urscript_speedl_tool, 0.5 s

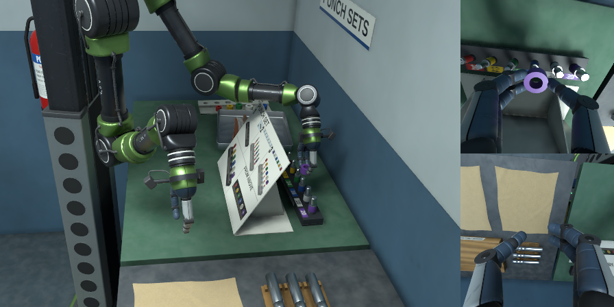R -78 700 841, 0 100 0, -29 0 96, 34, tips 0 -26 146, 12 25 147, -12 25 147. L 292 842 1306, 0 100 0, 19 0 -98, 30, tips 0 23 145, 12 -24 146, -12 -23 146. Base. Camera 1798, 2 52 85, 100 -4 0

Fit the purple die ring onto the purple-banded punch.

speedl(in_tool([0.000, -0.001, 0.000, 0.00, 0.00, 0.00]), a=5) # right
rq_move(186) # right
set_thumb([0.000, 0.000, 0.000]) # right
set_index([0.000, 0.000, 0.000]) # right
set_middle([0.000, 0.000, 0.000]) # right
speedl(in_tool([-0.005, 0.115, 0.008, 0.00, 0.00, -0.02]), a=5) # left
rq_move(226) # left
set_thumb([0.000, 0.000, 0.000]) # left
set_index([0.000, 0.000, 0.000]) # left
set_middle([0.000, 0.000, 0.000]) # left
set_base([0.000, 0.000, 0.000])
